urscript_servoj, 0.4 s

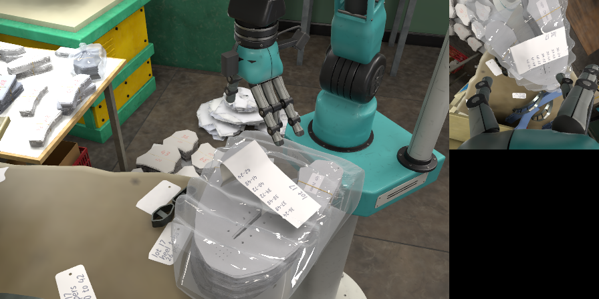R joints -22 10 93 1 77 -73, 398 149 1193, 0 0 -100, -6 100 0, 101, tips 0 -59 122, 19 86 109, 0 57 123, -19 87 108. Camera 728 622 1601, -39 -66 -64, -86 51 0
servoj([-0.3812, 0.1748, 1.6213, 0.0159, 1.3481, -1.2684])
rq_move(11)
set_thumb([0.000, -0.059, 0.122])
set_index([0.019, 0.086, 0.109])
set_middle([0.000, 0.057, 0.123])
set_ring([-0.019, 0.087, 0.108])

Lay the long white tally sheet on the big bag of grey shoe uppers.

halt
